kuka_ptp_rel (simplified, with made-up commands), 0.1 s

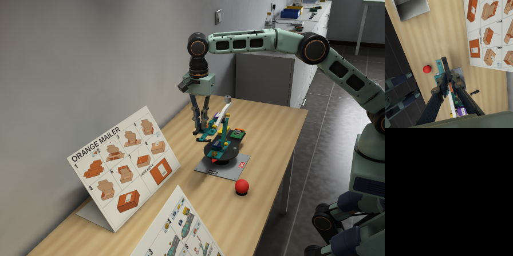R joints -17 45 11 47 -8 88 -65, 613 235 286, 0 0 -100, 100 1 0, 11. Torso joints 287. Base. Camera 164 1162 865, 40 -77 -50, -90 -44 -4

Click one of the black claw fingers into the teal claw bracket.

PTP_REL {A1 0.03, A2 -0.07, A3 0.01, A4 0.33, A5 0.00, A6 -0.26, A7 0.02}
GRIP(0.0)
